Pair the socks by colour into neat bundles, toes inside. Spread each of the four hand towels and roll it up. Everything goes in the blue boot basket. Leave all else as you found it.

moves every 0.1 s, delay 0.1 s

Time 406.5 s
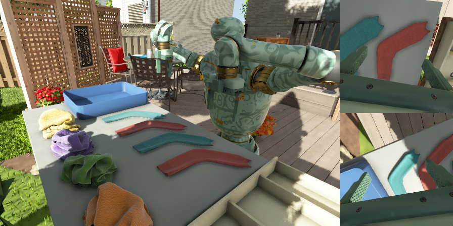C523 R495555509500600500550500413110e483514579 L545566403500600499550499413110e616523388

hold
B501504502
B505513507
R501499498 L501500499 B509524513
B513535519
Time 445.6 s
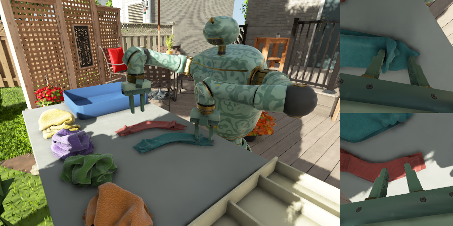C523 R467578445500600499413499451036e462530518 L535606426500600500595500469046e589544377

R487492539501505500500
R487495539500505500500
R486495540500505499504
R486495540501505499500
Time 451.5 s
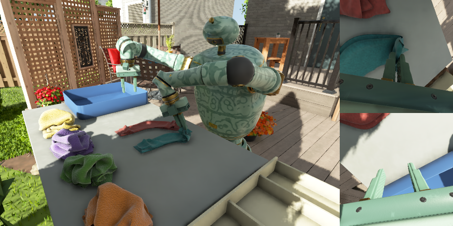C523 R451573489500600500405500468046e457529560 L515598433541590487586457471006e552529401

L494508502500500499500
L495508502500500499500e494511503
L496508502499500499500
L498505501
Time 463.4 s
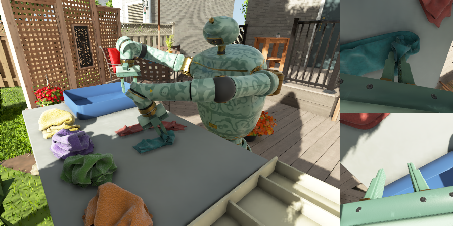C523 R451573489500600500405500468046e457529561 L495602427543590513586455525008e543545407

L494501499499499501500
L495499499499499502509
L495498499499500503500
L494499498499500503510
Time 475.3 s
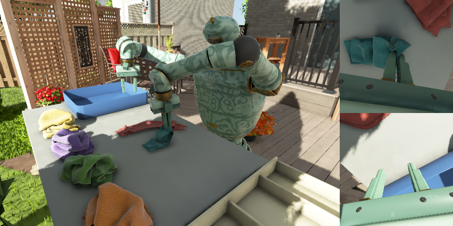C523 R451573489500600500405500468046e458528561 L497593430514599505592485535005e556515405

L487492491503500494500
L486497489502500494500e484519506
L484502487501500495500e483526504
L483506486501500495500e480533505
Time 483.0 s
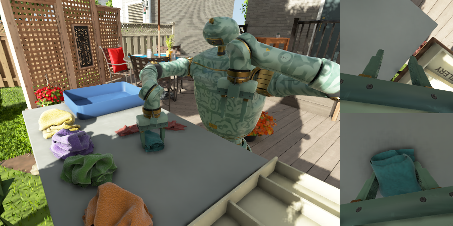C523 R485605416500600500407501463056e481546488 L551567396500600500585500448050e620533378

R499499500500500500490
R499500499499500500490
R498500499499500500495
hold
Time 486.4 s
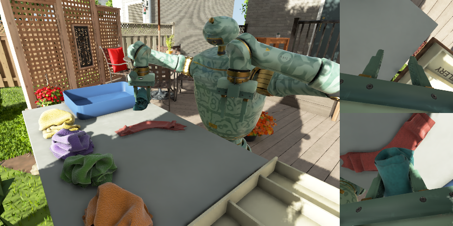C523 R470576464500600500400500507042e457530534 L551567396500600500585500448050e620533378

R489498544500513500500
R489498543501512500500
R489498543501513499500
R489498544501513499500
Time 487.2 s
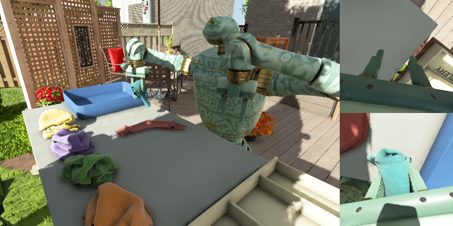C523 R460575501500600500411500545042e459534572 L551567396500600500585500448050e620533378

R489498543501512500500
R489498544500513500500
R489498544500513500500
R490499542501512500500
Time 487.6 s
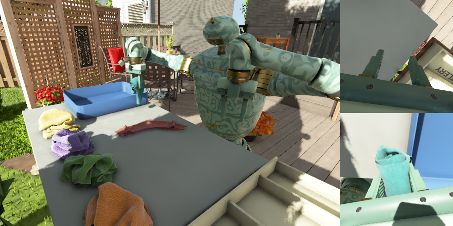C523 R455574520500600499421501561042e466538589 L551567396500600500585500448050e620533378

R492503535501511500500
R494507529501509500500
R495509525501508500500
R496509524501507500500
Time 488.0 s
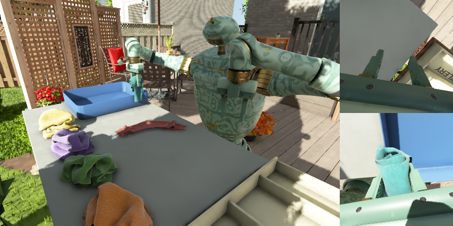C523 R452577533501600500430501572042e473544599 L551567396500600500585500448050e620533378

R496509524501507500500
R497509523501507500500
R499513514500505500500
R500518505
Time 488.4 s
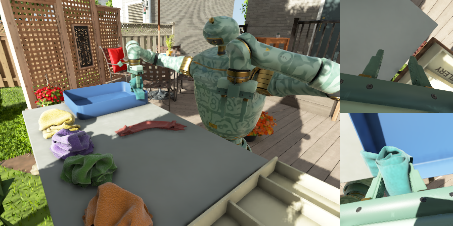C523 R451581542501600500438501578042e478548605 L551567396500600500585500448050e620533378

R501520501
R501520501
R501520501
R501519501
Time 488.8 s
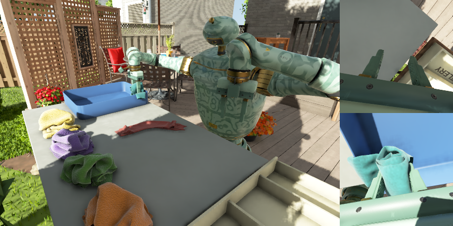C523 R451591542501600500438501578042e480550607 L551567396500600500585500448050e620533378

R501511501
hold
hold
hold
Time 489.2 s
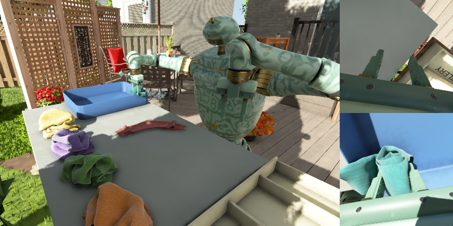C523 R451594542501600500438501578042e481551607 L551567396500600500585500448050e620533378

hold
hold
hold
hold
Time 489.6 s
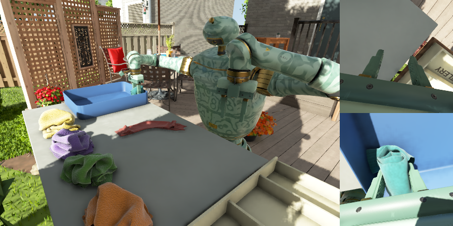C523 R451594542501600500438501578042e481551607 L551567396500600500585500448050e620533378

hold
R499498501
R494492505
R488486509
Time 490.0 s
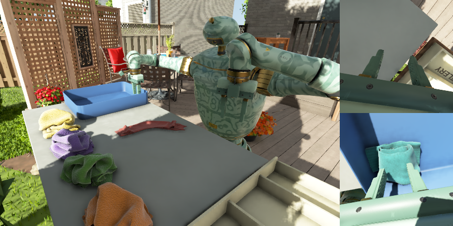C523 R450592543501600500438501578042e481550607 L551567396500600500585500448050e620533378

R486484511
R485484513
R484487516
R484491518
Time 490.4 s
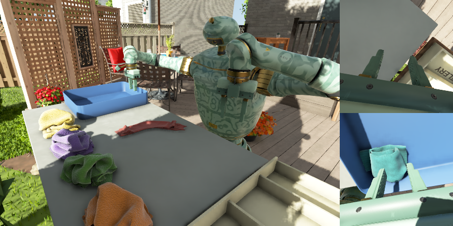C523 R443586549501600499438501578042e481550608 L551567396500600500585500448050e620533378

R484493520
R484493519
R485493519
R485492520
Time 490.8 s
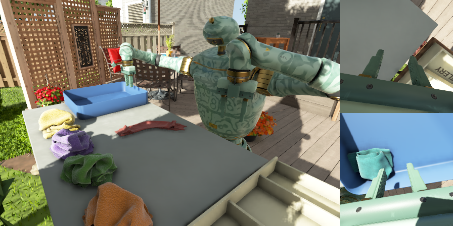C523 R436583557501600499438501578042e482550608 L551567396500600500585500448050e620533378

R484493520
R485493518
R491496511
hold
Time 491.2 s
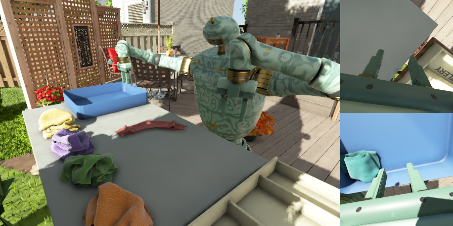C523 R430580565501600499438501578042e482550608 L551567396500600500585500448050e620533378

hold
hold
hold
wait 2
R501499499
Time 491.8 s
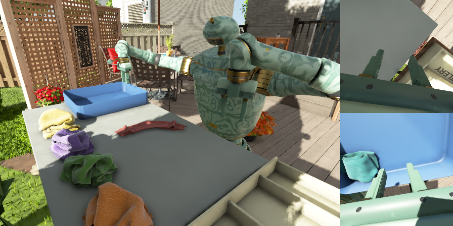C523 R430580565501600500438500578042e482550608 L551567396500600500585500448050e620533378

hold
hold
hold
R508503491500500500513
R517505482500500500525
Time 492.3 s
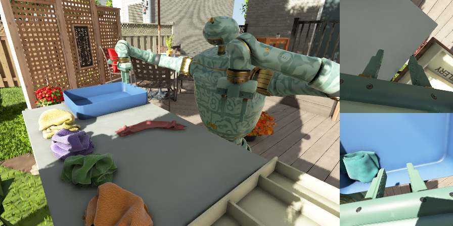C523 R430580564500600500438500578042e482550608 L551567396500600500585500448050e620533378

R520506479
R520506478500500500513
R519506478
R519506479500500500512
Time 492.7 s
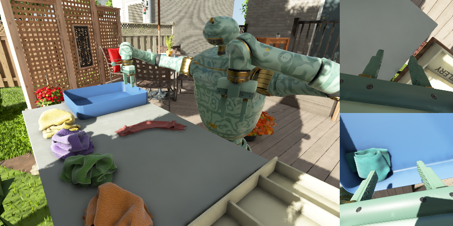C523 R439583554500600501438500578080e482550608 L551567396500600500585500448050e620533378

R519506479
R518508479
R515513484
R510518489
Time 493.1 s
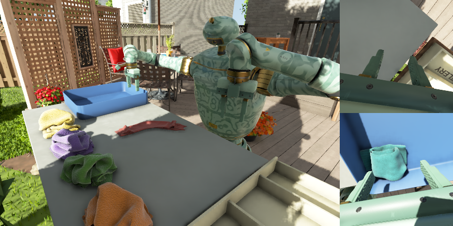C523 R447587545500600501438499578092e480549607 L551567396500600500585500448050e620533378

R505518495
R502516499
R500514500
R500514501
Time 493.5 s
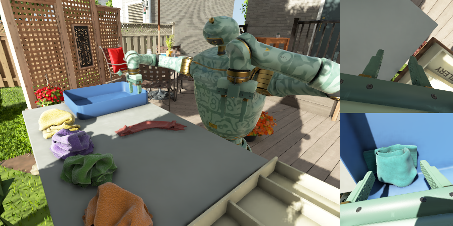C523 R449595543501600501438500578092e480550607 L551567396500600500585500448050e620533378

R500514501
R500513501500500500488
R499508502
R498503504500500501484
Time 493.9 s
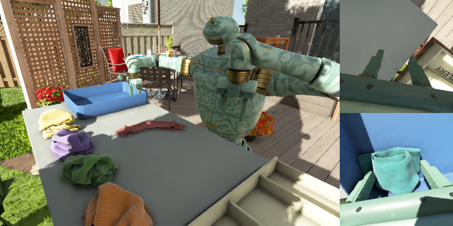C523 R449601543501600501438500578080e481551607 L551567396500600500585500448050e620533378

R497501505
R497501505500500500490
R498501504e502504501
R499501502500500500490
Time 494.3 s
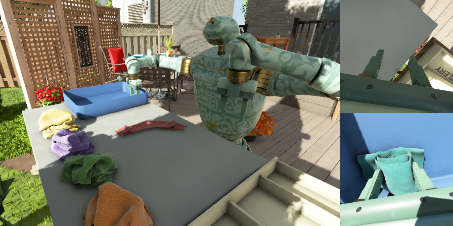C523 R447602545501600501438500578058e482551608 L551567396500600500585500448050e620533378

R499501502
R498500502500500500490
R499501502
R499502502500500500490
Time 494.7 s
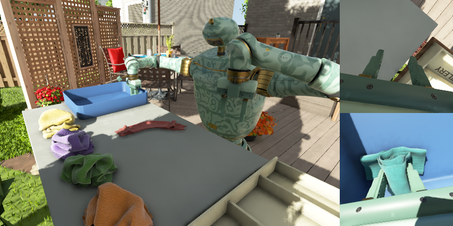C523 R447602546501600501438500578039e482552608 L551567396500600500585500448050e620533378

R499501503
R499501503500500500490
R498502502
R499502502500500500497
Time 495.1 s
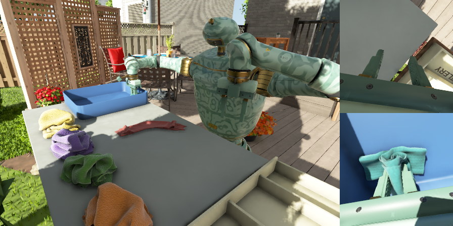C523 R446602546501600500438500578021e482552609 L551567396500600500585500448050e620533378

hold
R500501501
hold
hold
R498495503
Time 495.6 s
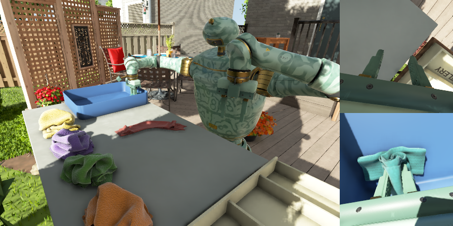C523 R446603547501600500438500578020e482552609 L551567396500600500585500448050e620533378

R495490506
R493487507
R493486507
R494486507
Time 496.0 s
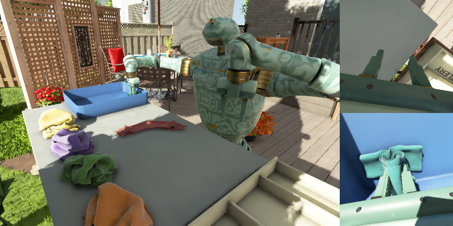C523 R443598549501600500438500578019e483551609 L551567396500600500585500448050e620533378

R494486507
R492486509
R490485511
R489484513
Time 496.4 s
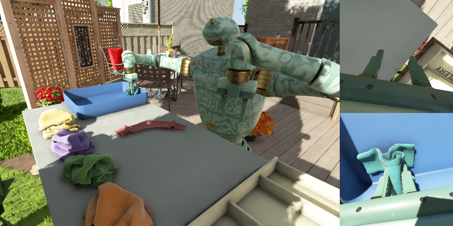C523 R440592553501600500438500578019e483551609 L551567396500600500585500448050e620533378

R489485513
R490485513
R491486512
R494491507500500500500
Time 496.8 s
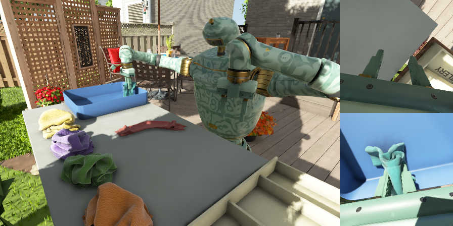C523 R435585559501600500438500578019e483550609 L551567396500600500585500448050e620533378

hold
hold
hold
hold
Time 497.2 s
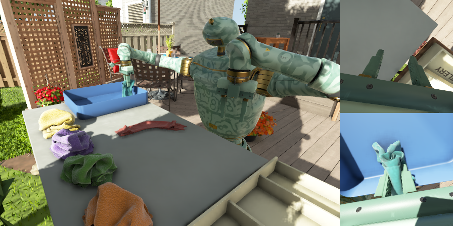C523 R434584560501600500437500578019e482550609 L551567396500600500585500448050e620533378

hold
hold
hold
hold
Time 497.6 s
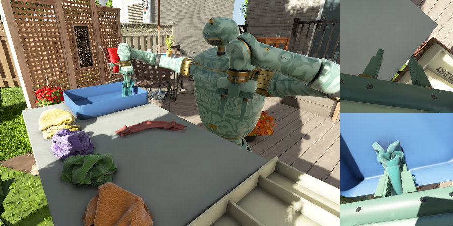C523 R434584560501600500437500578019e482550609 L551567396500600500585500448050e620533378

R498494502498500499500
R496489504495500497500
R496487505494500496500
R497488504495500497500
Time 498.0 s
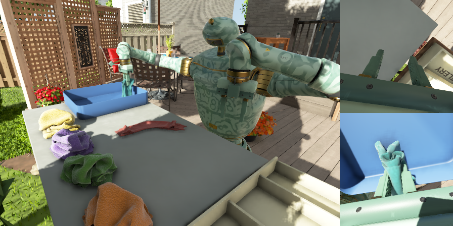C523 R433581561504600495438506578019e482550608 L551567396500600500585500448050e620533378

R499496500497500498500
R502504497498501498500
R504508496498501498500
R505509496498500499500
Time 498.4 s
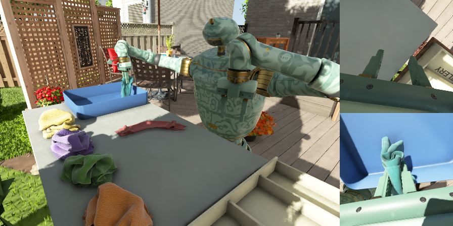C523 R433581560507599491438512578019e482550608 L551567396500600500585500448050e620533378

R507509493
R510509489
R511510487
R511510487
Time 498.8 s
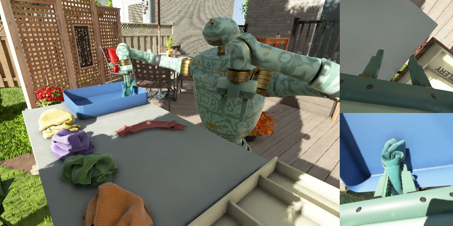C523 R436585556508599490438513578019e483550609 L551567396500600500585500448050e620533378

R512509485
R514508483
R515508483
R514509483
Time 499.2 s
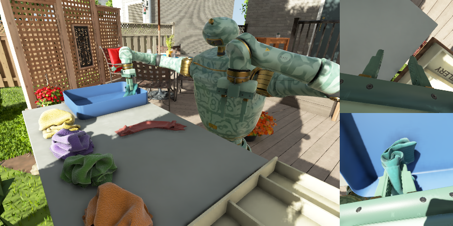C523 R442589549508599490438513578019e483551609 L551567396500600500585500448050e620533378

R514509482
R514508482
R515507483
R514507485
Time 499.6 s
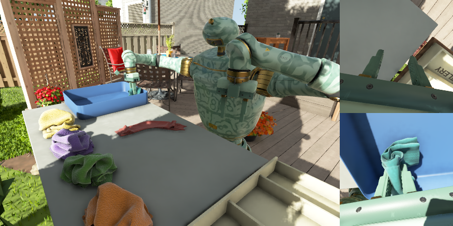C523 R448593542508599490438513578019e481550608 L551567396500600500585500448050e620533378

R508504491
R502501497
hold
hold
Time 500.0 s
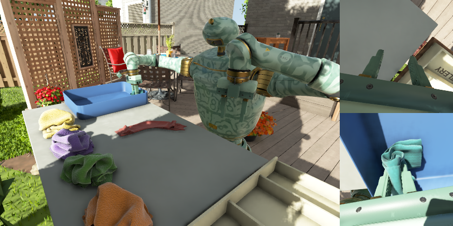C523 R450595538508599489438513578019e480550607 L551567396500600500585500448050e620533378

hold
R499500501494500496500
R497500502489500492500
R496500503487500490500
R496500503487500489500
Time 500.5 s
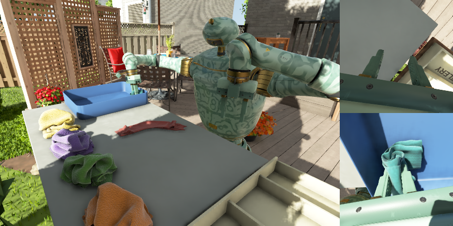C523 R450595539516596479440527575019e483551609 L551567396500600500585500448050e620533378

R497502503487500489500e504505503
R496504504486500489500
R495505505486500489500
R496504506486500490500
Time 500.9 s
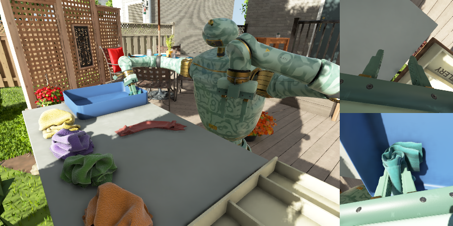C523 R448596540532586460446551567019e484552610 L551568396500600500586500448050e620534378

R497505505488500492500
R497505504492500494507
R497503504497500497500
R498500504501500501513
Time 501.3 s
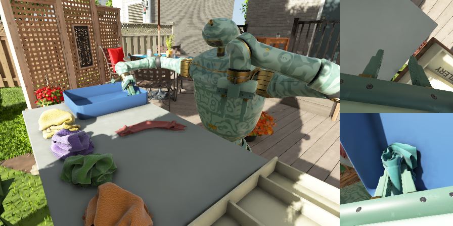C523 R446599542542575448453567558026e484553610 L551567396500600500586500448050e620534378

R498498504503500502500
R498497503503500502508
R497498503502500502500
R497497504502500502504
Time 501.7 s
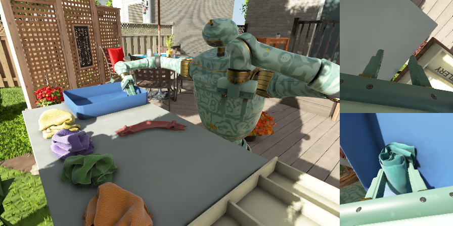C523 R445598543540577451451563560042e484552610 L551567396500600500585500448050e620534378

R496492507504500503500
R494487509505500504505
R493484509505500504500
R493484509506500504500
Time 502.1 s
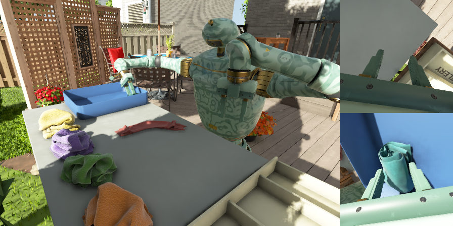C523 R442594547536582455449557564051e484552610 L551567396500600500585500448050e620534378

R495483506509500507500
R498481502511500509500
R499480500512500509500
R499480499513500510500
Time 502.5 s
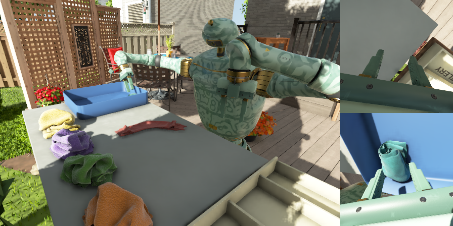C523 R440586549526591467443542571051e483551609 L551567396500600500585500448050e620534378

R502483495512499509500
R506487491511499508500
R507489489511500508500
R507488489511500509500
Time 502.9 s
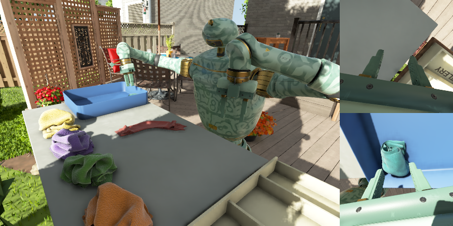C523 R442580546512598485439520576051e479550606 L551567396500600500585500448050e620534378

R508488489510500508500e489493490
R508489489509500507500e489492489
R505493494506500505500e492495493
Re497499497
